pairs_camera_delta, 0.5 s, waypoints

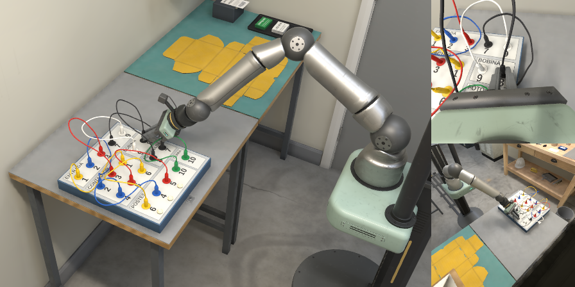R -229 -30 1837, -79 34 51, 20 -65 73, 11. Camera 1284, 6 -74 -67

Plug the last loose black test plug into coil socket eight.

position x=+1 y=+15 z=+13 rotation rx=-0.6 ry=+0.7 rz=-0.8 grip=-11
